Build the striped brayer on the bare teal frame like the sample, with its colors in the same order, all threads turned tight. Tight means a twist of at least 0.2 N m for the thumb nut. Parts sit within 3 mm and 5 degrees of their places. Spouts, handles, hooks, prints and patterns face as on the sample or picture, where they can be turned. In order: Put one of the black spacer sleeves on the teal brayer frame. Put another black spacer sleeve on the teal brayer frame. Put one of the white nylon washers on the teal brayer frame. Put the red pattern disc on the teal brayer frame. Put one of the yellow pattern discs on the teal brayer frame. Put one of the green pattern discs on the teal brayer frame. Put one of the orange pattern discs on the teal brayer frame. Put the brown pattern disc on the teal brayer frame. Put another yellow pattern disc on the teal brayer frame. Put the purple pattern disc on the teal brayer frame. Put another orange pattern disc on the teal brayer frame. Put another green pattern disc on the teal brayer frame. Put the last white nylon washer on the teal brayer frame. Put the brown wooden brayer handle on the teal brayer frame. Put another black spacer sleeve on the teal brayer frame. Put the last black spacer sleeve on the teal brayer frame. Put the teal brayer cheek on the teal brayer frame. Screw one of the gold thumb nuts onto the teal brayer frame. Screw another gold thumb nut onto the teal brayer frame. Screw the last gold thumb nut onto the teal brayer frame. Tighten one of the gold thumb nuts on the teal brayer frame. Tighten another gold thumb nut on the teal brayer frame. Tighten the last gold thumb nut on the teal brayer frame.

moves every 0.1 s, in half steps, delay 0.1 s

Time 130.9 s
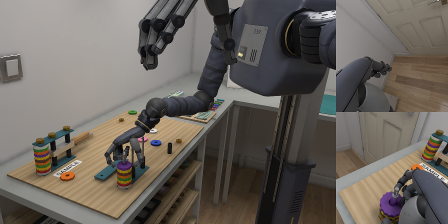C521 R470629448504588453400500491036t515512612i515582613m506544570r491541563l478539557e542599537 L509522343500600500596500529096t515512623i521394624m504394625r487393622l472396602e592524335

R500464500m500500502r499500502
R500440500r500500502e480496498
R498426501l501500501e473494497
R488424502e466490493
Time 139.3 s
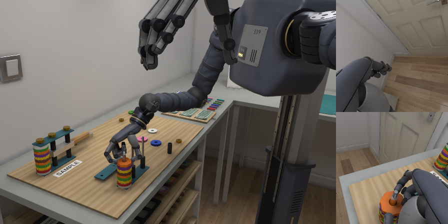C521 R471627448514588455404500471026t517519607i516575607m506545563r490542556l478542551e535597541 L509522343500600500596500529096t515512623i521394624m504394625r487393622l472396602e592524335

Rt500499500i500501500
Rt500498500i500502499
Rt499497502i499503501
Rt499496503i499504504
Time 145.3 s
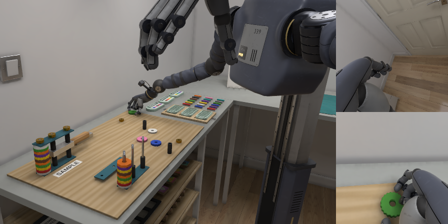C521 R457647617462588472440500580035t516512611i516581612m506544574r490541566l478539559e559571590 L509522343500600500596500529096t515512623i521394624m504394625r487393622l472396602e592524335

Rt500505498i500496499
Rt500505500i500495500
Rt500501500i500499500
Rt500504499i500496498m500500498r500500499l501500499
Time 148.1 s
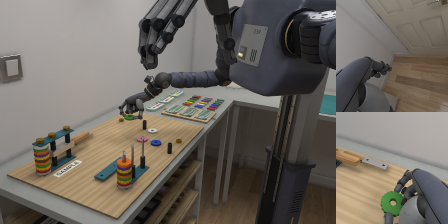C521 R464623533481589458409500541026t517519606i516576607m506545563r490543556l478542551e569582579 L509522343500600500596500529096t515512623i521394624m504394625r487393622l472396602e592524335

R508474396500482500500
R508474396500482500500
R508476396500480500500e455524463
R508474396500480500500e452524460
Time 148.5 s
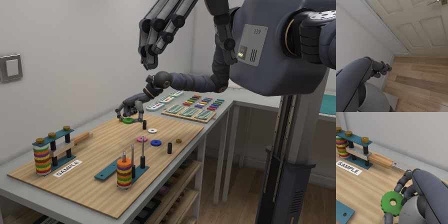C521 R465617511486588455404500529026t517519606i516576607m506545563r490543556l478542551e562589571 L509522343500600500596500529096t515512623i521394624m504394625r487393622l472396602e592524335

R510474395499482498500e451526451
R510474395497482499500
R510474395498482501500
R508476396500482500500
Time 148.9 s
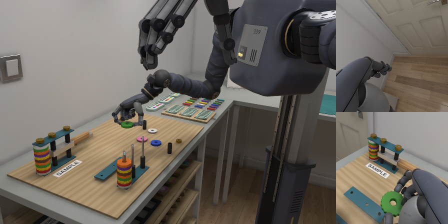C521 R467612488493588454401500516026t517519606i516576607m506545563r490543556l478542551e551594560 L509522343500600500596500529096t515512623i521394624m504394625r487393622l472396602e592524335

R507476394500480500500
R508474396500480500500
R510478401500482500500
R509484410500486500500
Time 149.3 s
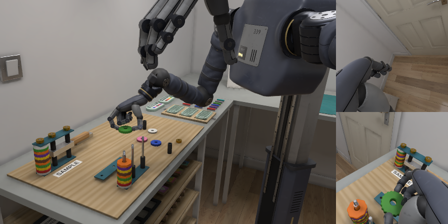C521 R469607466499588453400500502026t517519606i516576607m506545563r490543556l478542551e541598545 L509522343500600500596500529096t515512623i521394624m504394625r487393622l472396602e592524335

R506498432500488500500e476500455
R505512454498492501500e488500477
R503528473498496501500
R501534485497498499500
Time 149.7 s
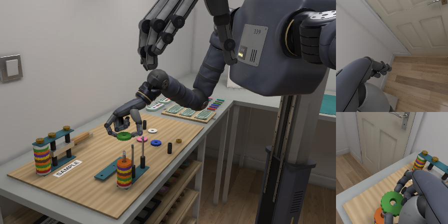C521 R470606450503589454400500493026t517519606i516576607m506545563r490543556l478542551e535598535 L509522342500600500596500529096t515512623i521394624m504394625r487393622l472396602e592524335

R500534494499498498500
R501528497
R500518500
hold
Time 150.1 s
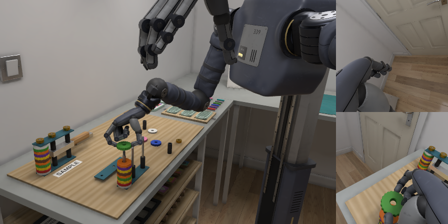C521 R471613448505588453400501491026t517519606i516576607m506545563r490543556l478542551e537599535 L509522343500600500596500529096t515512623i521394624m504394625r487393622l472396602e592524335

hold
R501498502
hold
R500500500
R500502500
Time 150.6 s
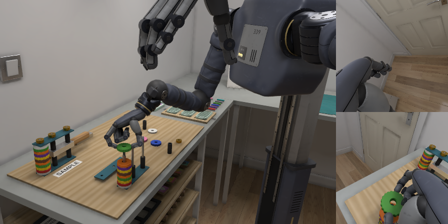C521 R471614448504588453400500491026t517519606i516576607m506545563r490543556l478542551e538599535 L509522343500600500596500529096t515512623i521394624m504394625r487393622l472396602e592524335

R500506500
R500510500
R501512502
R503512501
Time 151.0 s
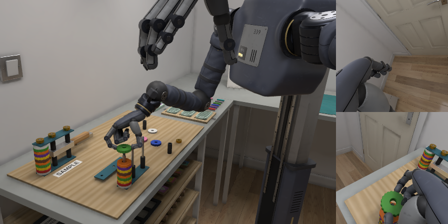C521 R471615448504588453400500491026t517519606i516576607m506545563r490543556l478542551e538599535 L509522343500600500596500529096t515512623i521394624m504394625r487393622l472396602e592524335

R500516500
R500522500
R500528500t499507498
R502530499
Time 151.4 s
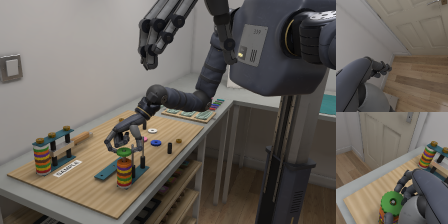C521 R471619448504588453400501491026t517519606i516576607m506545563r490543556l478542551e539599536 L509522343500600500596500529096t515512623i521394624m504394625r487393622l472396602e592524335

R500526500
R500518500
R500510500
hold
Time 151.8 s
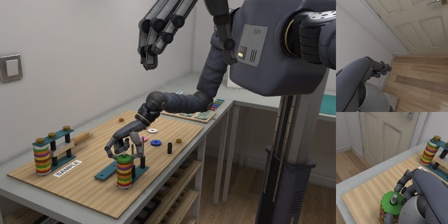C521 R471624448505588453400501491026t516519606i516576607m506545563r490543556l478542551e541599536 L509522343500600500596500529096t515512623i521394624m504394625r487393622l472396602e592524335

hold
hold
Rt500504499i501496499
Rt501500500i500499500
Rt500498500i500501500
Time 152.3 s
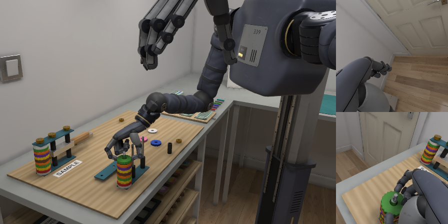C521 R471624448504588453400500491026t516519606i516576607m506545563r490543556l478542551e541600536 L509522343500600500596500529096t515512623i521394624m504394625r487393622l472396602e592524335

Rt498497501i499503501
Rt498496503i499504503
Rt499496504i499505505m500499503r500499502l500499501
Rt500496504i499503504m500499506r500497503l501498505
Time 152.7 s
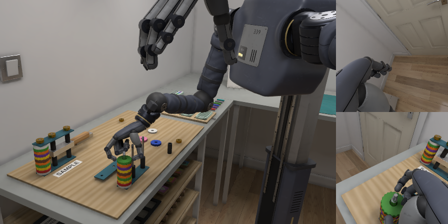C521 R471624448504588453400500491032t515515609i515580610m506545563r490543556l478542551e541600536 L509522343500600500596500529096t515512623i521394624m504394625r487393622l472396602e592524335

Ri500501502m500500506r500498506l500499504
Rm500500506r500499504l501498504
Rm500500505l500499504
R501490502m500500504r500500502l501499504
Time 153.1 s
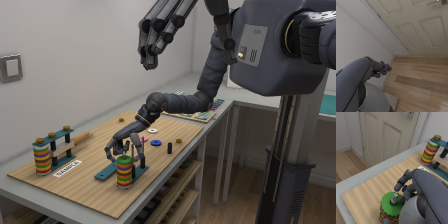C521 R471624448504588453400500491036t515512612i515582613m506544571r490540561l479539556e541600536 L509522343500600500596500529096t515512623i521394624m504394625r487393622l472396602e592524335

R501476502r500500502
R501458504r500500502
R501446508500502500500m500500501r500500502
R502442518500506500500r500500502
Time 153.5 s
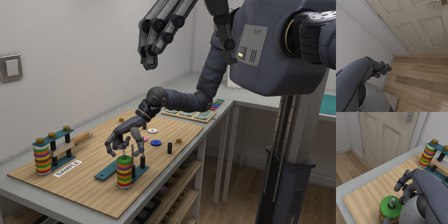C521 R471618448504588453400500492036t515512612i515582613m506544574r490540564l479539559e540599536 L509522343500600500596500529096t515512623i521394624m504394625r487393622l472396602e592524335

R504446530500510500500r500500502e496496512
R508458548500514500500
R510472564500520500500
R513490580500526500500
